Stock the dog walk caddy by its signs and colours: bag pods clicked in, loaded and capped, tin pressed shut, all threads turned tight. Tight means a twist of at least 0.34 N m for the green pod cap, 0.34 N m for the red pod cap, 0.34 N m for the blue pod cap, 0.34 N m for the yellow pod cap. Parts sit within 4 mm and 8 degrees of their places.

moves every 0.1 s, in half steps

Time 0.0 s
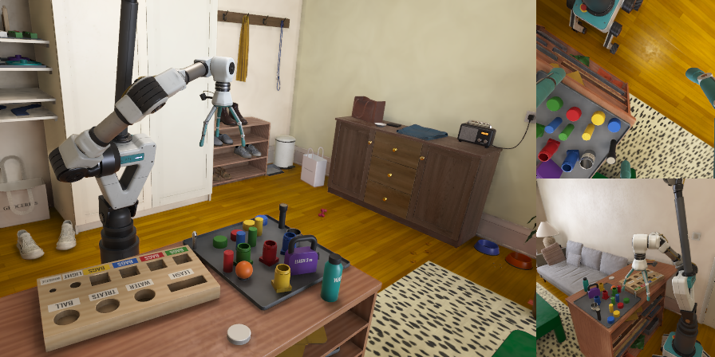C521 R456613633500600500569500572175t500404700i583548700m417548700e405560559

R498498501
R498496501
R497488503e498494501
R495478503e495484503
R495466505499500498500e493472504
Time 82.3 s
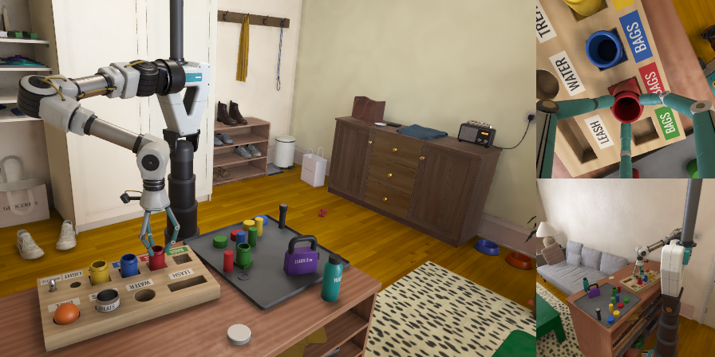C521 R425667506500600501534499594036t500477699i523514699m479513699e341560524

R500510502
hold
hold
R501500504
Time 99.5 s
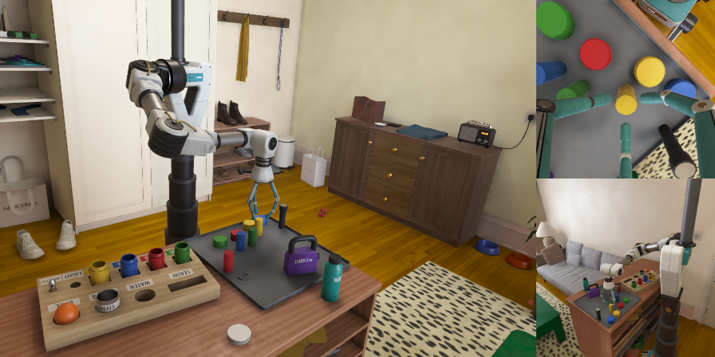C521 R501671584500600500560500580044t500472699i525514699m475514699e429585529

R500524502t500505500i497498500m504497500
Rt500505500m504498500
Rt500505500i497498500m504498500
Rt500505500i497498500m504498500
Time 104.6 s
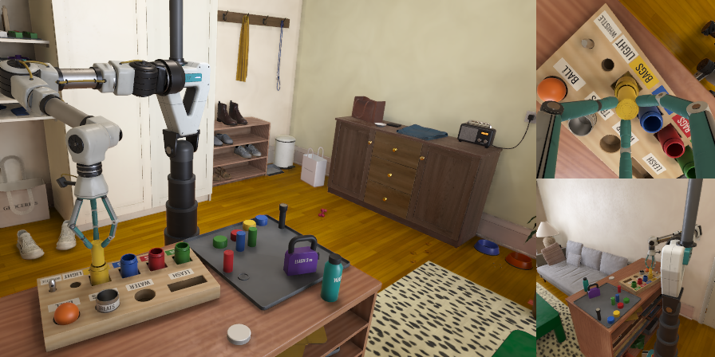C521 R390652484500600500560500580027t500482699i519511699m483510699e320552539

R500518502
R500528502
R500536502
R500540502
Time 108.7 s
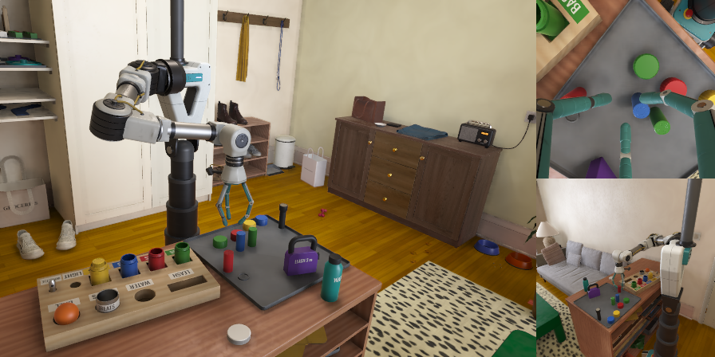C521 R480660549500600500560500580044t500472699i525514699m475514699e397571515

R548548540
R524540522
R508524510
hold
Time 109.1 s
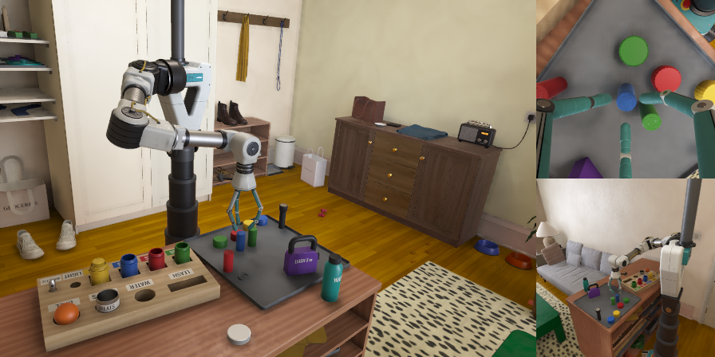C521 R486667554500600500560500580044t500472699i525514699m475514699e404576517

hold
R501500502
hold
hold
R500502502e497492497
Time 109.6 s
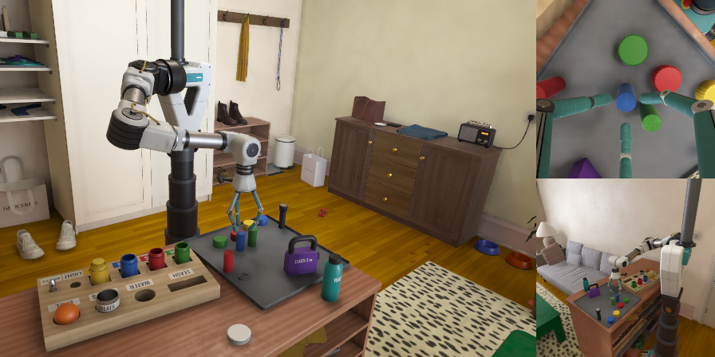C521 R486668554500600500560500580044t500472699i525514699m475514699e404577517

R500508502e498498500
R500518502e500506502
R500528502e501514504
R500528502
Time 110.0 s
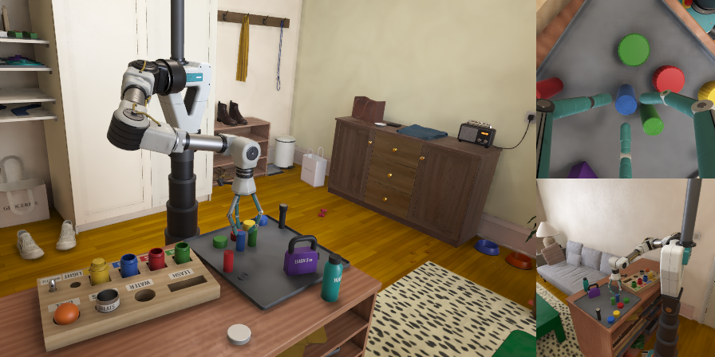C521 R486671554500600500560500580044t500472699i525514699m475514699e405577517

R498522501t500501500i498499500m502499500
R500514502t500504500i496498500m504498500
Ri496498500m504498500
Rt500503500i496498500m504498500
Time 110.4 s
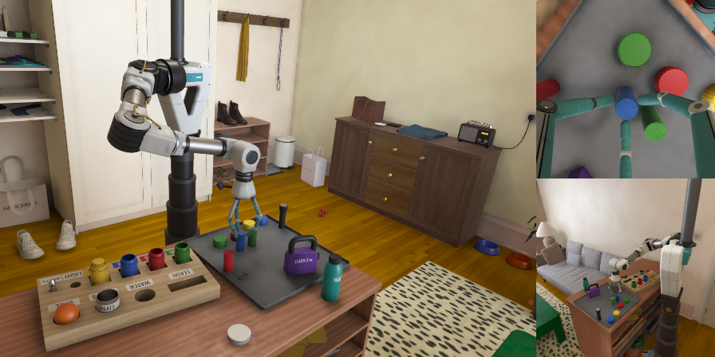C521 R486674554500600500560500580036t500476699i521512699m479512699e405579518

R499500504t500503500i496498500m504498500
Rt500503500i496498500m504498500
Rt500503500i496498500m504498500
Rt500503501i501500500m499500500
R500498502t500502499i496497498m505497498
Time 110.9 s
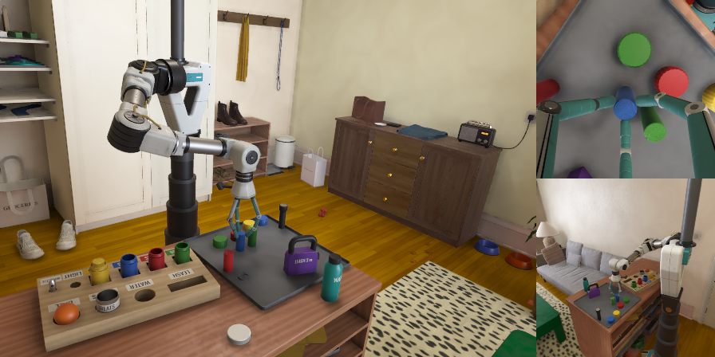C521 R486674554500600500560500580030t500478699i518511700m482511700e405579518

Rt500506498i490494497m510494497
R500496502t500509497i485492495m515491495
R500486502m514492495
R496472501i487494496
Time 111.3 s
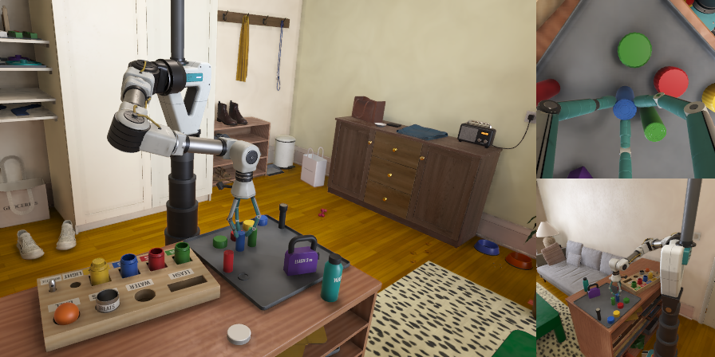C521 R486674554500600500560500580027t500479699i517509699m483509699e405579518

R479452493t500509497
R456436486m513493496
R422430472
R398432462
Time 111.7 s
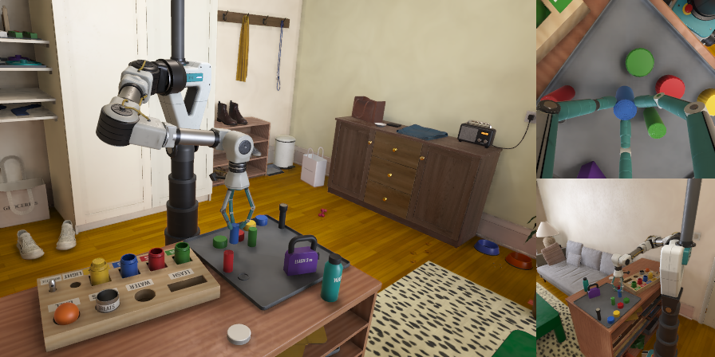C521 R480665551501600500560500580027t500480698i517510699m483510699e398574516

R387444455
R393456458
R417468468
R440478478
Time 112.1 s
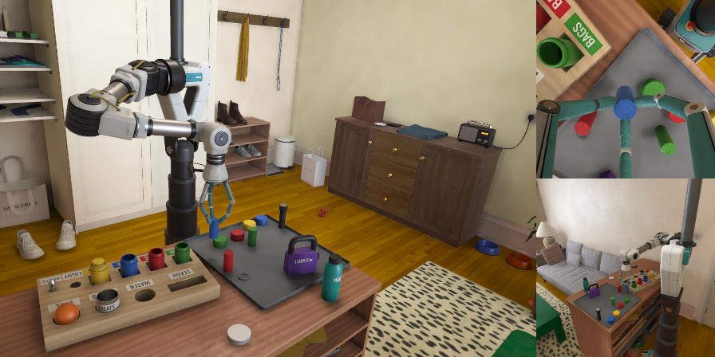C521 R462657544501600500560499580027t500480698i517510699m483510699e378568514

R451484482
R449484480
R430478467
R410472454
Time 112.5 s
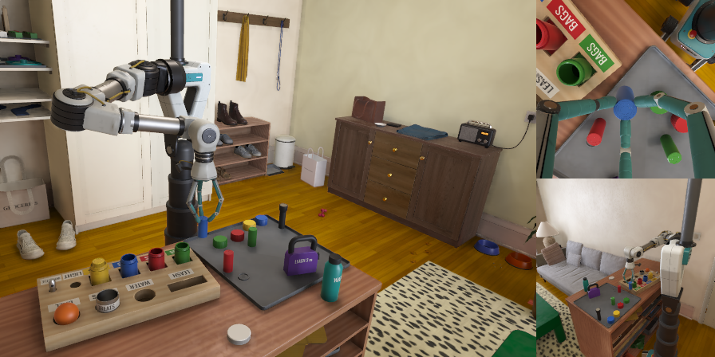C521 R454655540501600500560500580027t500480698i517510699m483510699e368566515

R393466438m514493495
R386462426
R392462419
R402466417
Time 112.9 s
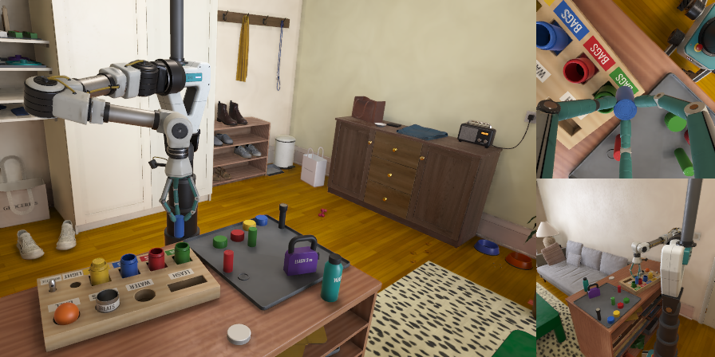C521 R435649527501600500560499580027t500480698i517510699m483510699e347560521

R422470428500500502500
R441476443
R459482455
R466486463
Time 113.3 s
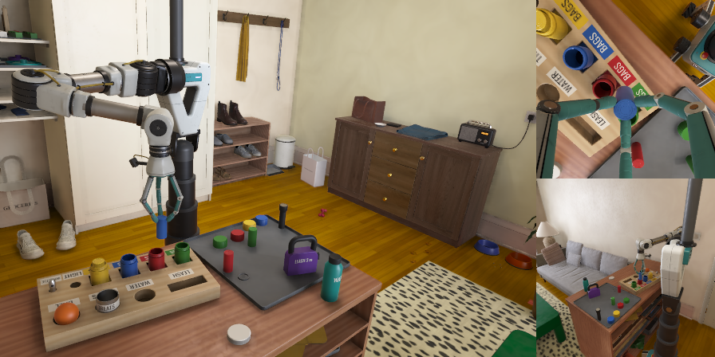C521 R425646517500600500560500580027t500480698i517510699m483510699e336556527

R460484454
R445482436
R429484416
R422492406
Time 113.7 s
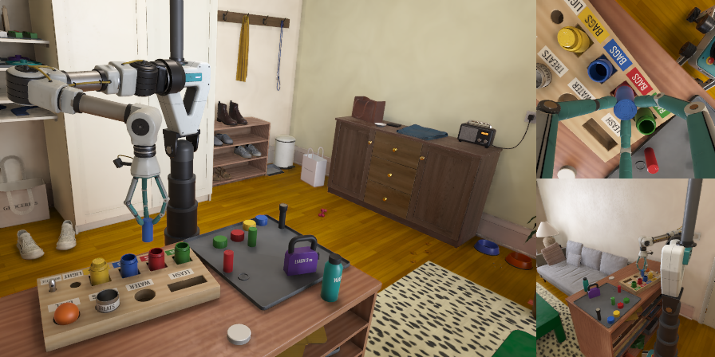C521 R416644506500600500560500580027t500480698i517510699m483510699e330554531

R427512415e466496523
R444528433e480502514
R466538461
R484536482
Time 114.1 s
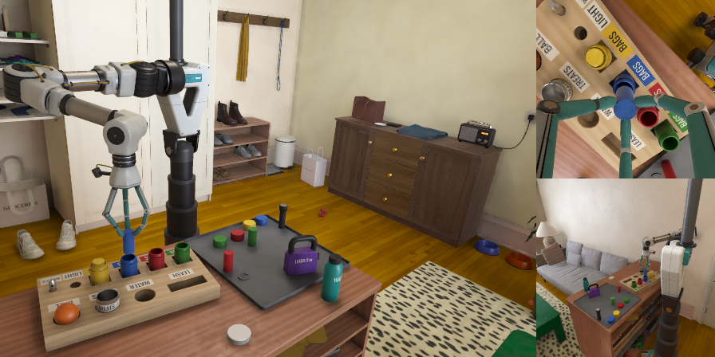C521 R407648496500600501560500580027t500480698i517510699m483510699e327554534

R495524497
hold
R500502502
hold
Rt500508498i486494495
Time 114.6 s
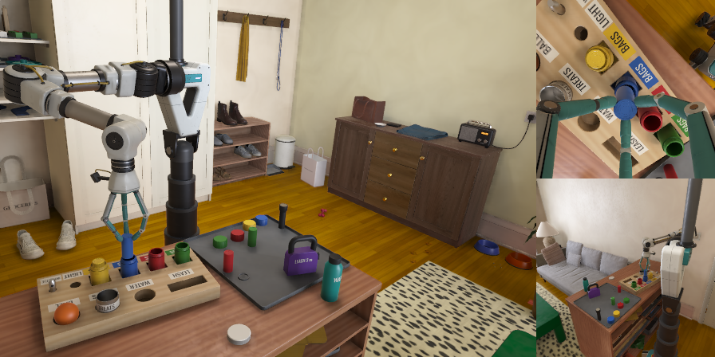C521 R407651495500600500560500580027t500480698i517510699m483510699e327554533

hold
R499500504500500498500
R499502506503500497500
R499508506503500495500
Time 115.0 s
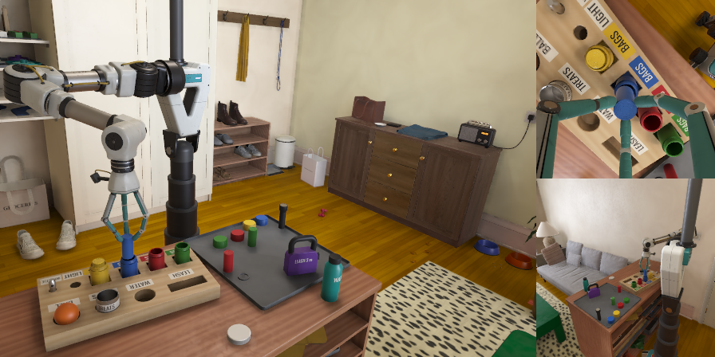C521 R407651495501600501560499580027t500480698i517510699m483510699e327554534

R499512506503500497500
R499516504
R499522504
R501528502
